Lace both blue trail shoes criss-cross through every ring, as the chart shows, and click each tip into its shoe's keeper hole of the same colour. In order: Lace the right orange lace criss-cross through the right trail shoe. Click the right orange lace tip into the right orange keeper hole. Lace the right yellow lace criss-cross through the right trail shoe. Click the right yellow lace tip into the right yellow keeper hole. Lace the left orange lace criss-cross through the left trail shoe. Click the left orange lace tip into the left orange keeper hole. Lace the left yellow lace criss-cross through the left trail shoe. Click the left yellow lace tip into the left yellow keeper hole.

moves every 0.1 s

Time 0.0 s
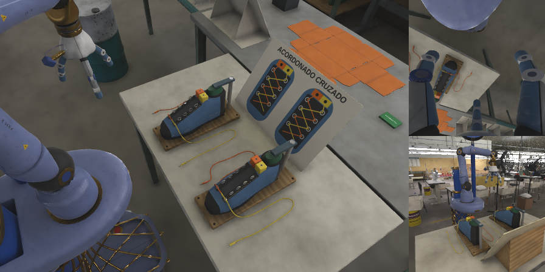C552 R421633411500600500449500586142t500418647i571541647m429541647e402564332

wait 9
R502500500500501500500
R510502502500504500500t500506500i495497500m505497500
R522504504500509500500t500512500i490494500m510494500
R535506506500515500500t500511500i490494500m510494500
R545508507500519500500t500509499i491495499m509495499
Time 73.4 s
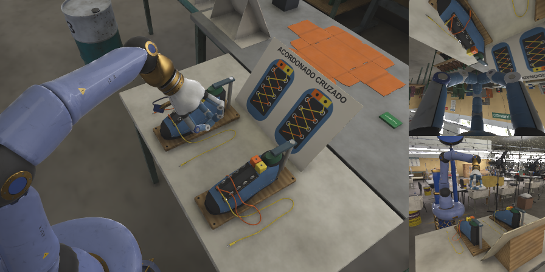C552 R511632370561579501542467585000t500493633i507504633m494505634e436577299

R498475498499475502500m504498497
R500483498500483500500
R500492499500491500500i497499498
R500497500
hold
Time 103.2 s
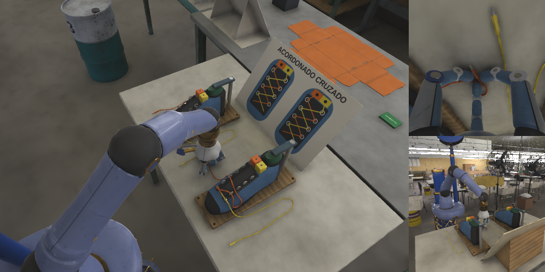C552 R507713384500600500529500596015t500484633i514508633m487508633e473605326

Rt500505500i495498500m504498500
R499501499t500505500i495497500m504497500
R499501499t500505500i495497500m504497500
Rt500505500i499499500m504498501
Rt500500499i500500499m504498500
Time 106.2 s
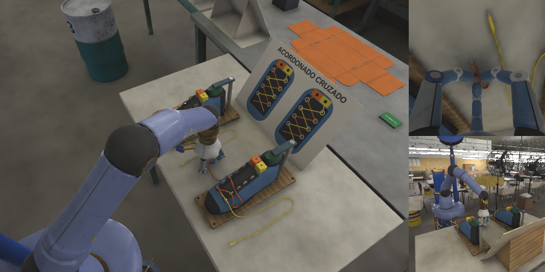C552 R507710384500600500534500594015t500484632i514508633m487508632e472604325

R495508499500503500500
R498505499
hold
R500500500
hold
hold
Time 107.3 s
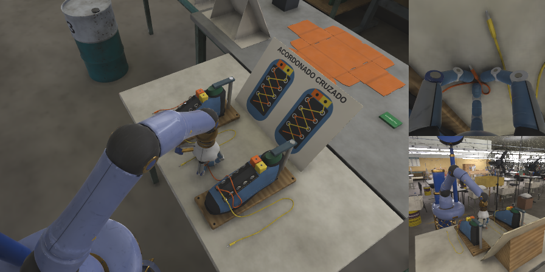C552 R506713384500600500535500594015t500485632i514508632m487507632e472605326

R500500500
Ri500499501
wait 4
R500500499
R500501498t500503500i498499500m502499500
Rt500505500i496498500m504498500
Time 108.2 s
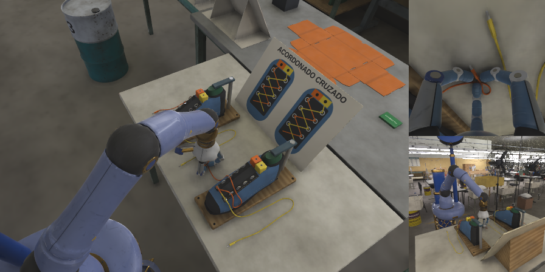C552 R506713384500600500535500594014t500485632i513507632m487507632e472604326

hold
Rt500504500i496498500m504498500
Rt500504500i496498500m504498500
Rt500504500i501500500m504498500
Rt500505500i501500500m504497500
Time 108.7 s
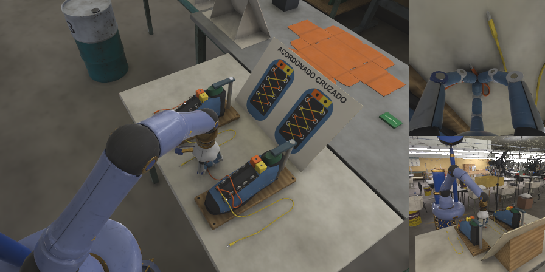C552 R506713384500600500535500594004t500491633i510506633m492505633e472604326

Rt500505500m505497500
R499501500t500505500
Rt500506499m501499499
Rt500503498i498499499m502498498
Rt500504497i495497497m505496496
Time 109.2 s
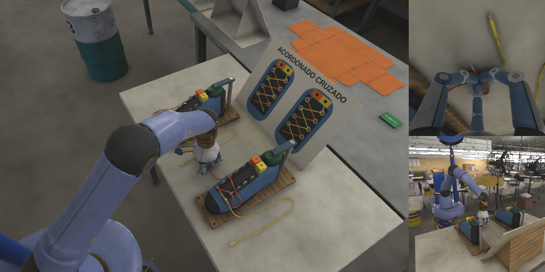C552 R506713383500600500535500594002t500495634i511507633m493506634e472604326

Rt500505495i492495495m508494494
Rt500507495i491495494m510493493
hold
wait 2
R500500500
hold
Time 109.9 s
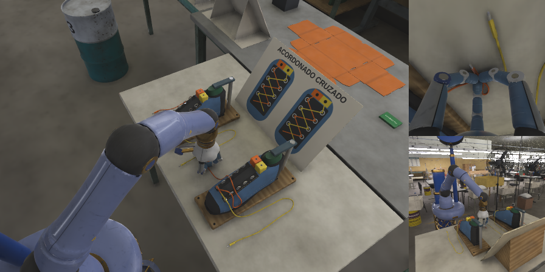C552 R506713384500600500535500594001t500494634i511506633m494505634e472604326

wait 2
Rt500506495i492495494m508494493
Rt500502497i495497496m504496496
Rt500496498i499499498m498500498
Rt500493499i501501499m495502499
Rt500493500m495503500
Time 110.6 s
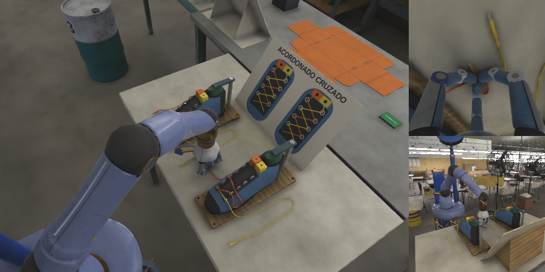C552 R506713384500600500535500594005t500490632i511506632m492505632e472604326

hold
R501497500t500497500i502501500m496502500
R503491501m498501500
R504487501
hold
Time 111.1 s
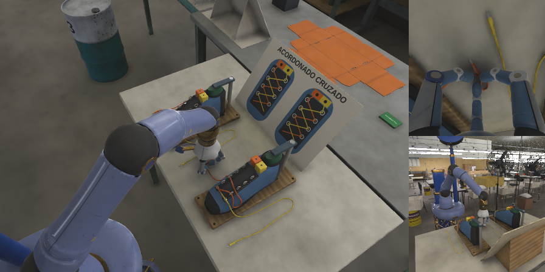C552 R507710384500600500535500594014t500485633i513507632m487507633e472603325

hold
R500500500
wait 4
R498503499500499500500
R495505499500497500500
R494506499500496500500
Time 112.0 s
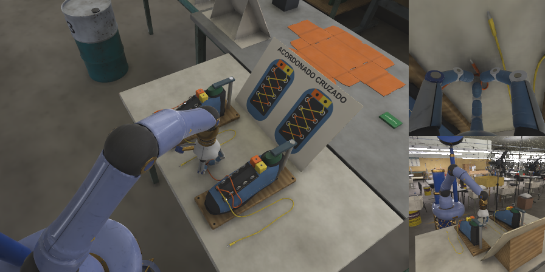C552 R506711384500600500533500594014t500485633i513507632m487507633e472603325

R495505499500497500500
R497504499
hold
R500500500
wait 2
R500501500
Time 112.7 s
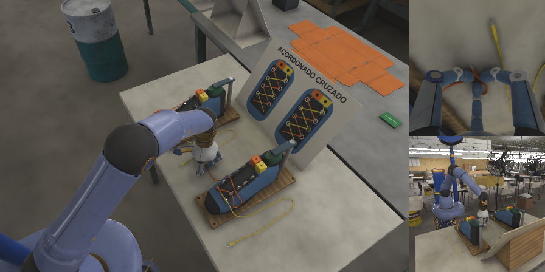C552 R505712384500600500531500595014t500485633i513507632m487507633e472603325

R500503500
R500504500
R500503500
R500503500
R500500500
Ri500501501
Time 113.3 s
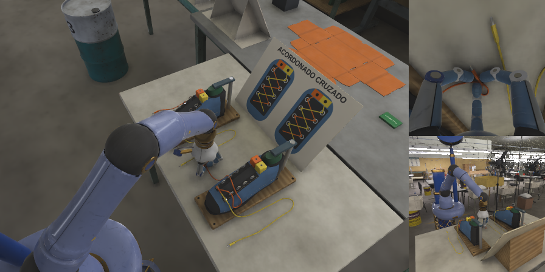C552 R505713384500600500531500595014t500485632i513507632m487507632e472604326

Rm499501501
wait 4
R501501501t500503500i498499500m502499500
Rt500505500i496498500m504498500
Ri496498500m504498500
Rt500504500i496498500m504498500
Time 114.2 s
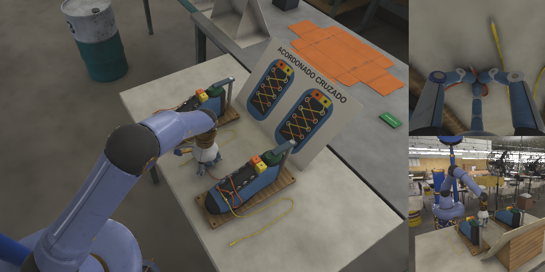C552 R505713384500600500531500595007t500489632i510506632m490506632e472604326

Rt500504500i501500500m504498500
Rt500505500i501500500m504497500
Rt500505500m504497500
Rt500505500m504497500
Rt500505500m505497500
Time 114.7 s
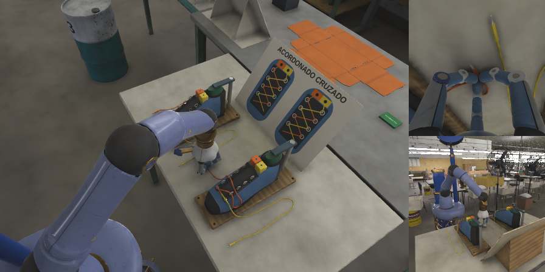C552 R505713384500600500531500595003t500493634i511507633m493504634e472604326

Rt500502499m501499499
Rt500504497i496497497m505497496
Rt500506496i493496496m507495494
hold
Rt500506496i493496496
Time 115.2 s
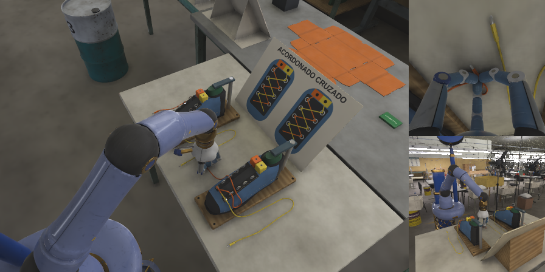C552 R505713384500600500531500595002t500494633i511507633m493505633e472604326

Ri493495495m508494494
hold
Rt500507495i492495494m509494493
R500500500
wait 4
Rt500505496i493496496m507495495
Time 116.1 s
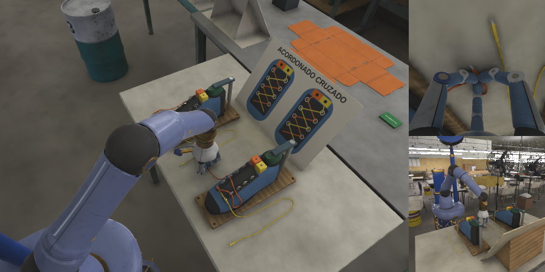C552 R505713384500600500531500595002t500494634i511506633m494505633e472604326

Rt500499498i497498498m501499497
Rt500494499i500500499m496501499
Rt500493499m495502499
Rt500494500i501501500m495503500
Rt500498500m498502500
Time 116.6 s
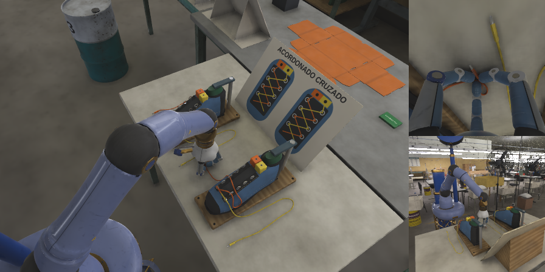C552 R505713384500600500531500595010t500486633i511506632m489506632e472604326

R502494500t500498500i503501500m497502500
R504488501i502501500
R503489501
R501495500
hold
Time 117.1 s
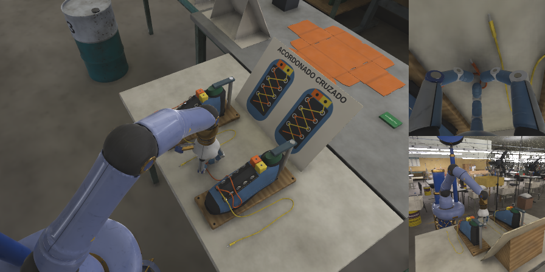C552 R506709384500600500531500595015t500485633i513507632m486508632e472603325

hold
hold
R505495499501498500500
R509491499
R508493499500498500500
hold
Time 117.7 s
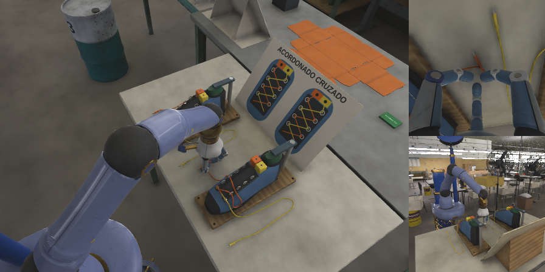C552 R509707384500600500528500596015t500485633i513507632m486508632e472603324

hold
hold
hold
R494505501500499500500
R490510501500497500500
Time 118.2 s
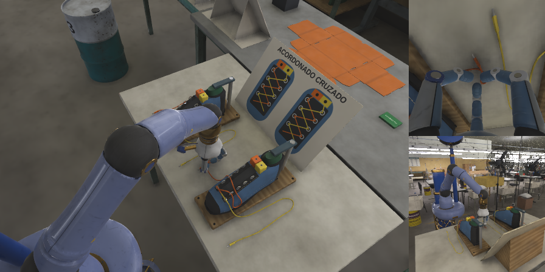C552 R507709384500600500527500596015t500485633i513507632m486508632e472603324

R489512501
R492511501500498500500
R496507500
hold
hold
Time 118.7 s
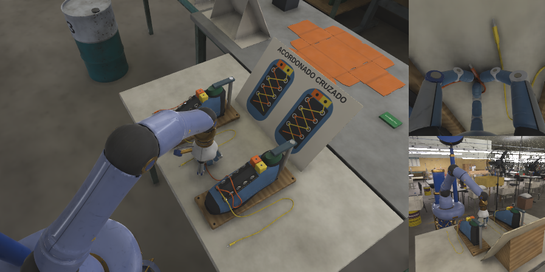C552 R505712384500600500525500597015t500485633i513507632m486508632e472604325

hold
R500500500
R500501500
R500503500
R500504500
R500503500
R500503500m500500501
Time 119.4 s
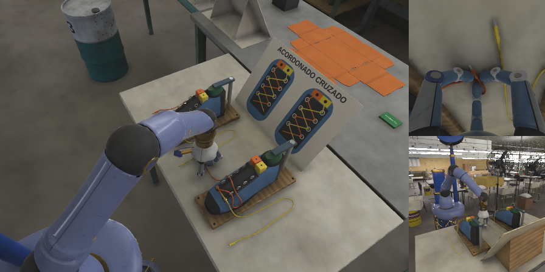C552 R505713384500600500525500597014t500485632i513507632m487508632e472604326

R500500500
Ri500500501
hold
Rm500500501
R500500500
Rm500501501
